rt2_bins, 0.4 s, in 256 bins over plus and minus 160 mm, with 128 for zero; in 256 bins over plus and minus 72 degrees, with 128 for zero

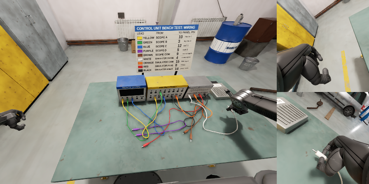R 426 -627 70, 14 4 -99, -1 -100 -4, 0, tips 15 30 89, 16 47 91, 5 37 55, -8 33 50, -18 33 45. L 379 488 188, 3 -4 -100, -87 -50 0, 14, tips 14 -21 91, 14 -58 91, 5 -36 62, -9 -34 56, -18 -33 50. Base. Head -5 46. Camera 132 -8 604, 69 -6 -72, -9 -100 0

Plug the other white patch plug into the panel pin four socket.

0 136 208 152 143 118 130 255 128 128 128 128 128 128 128 128 127 128 129 127 128 128 127 128 128 128 128 128 128 212 128 128 128 128 128 128 128 128 128 128 128 128 128 128 128 128 128 128 128 128
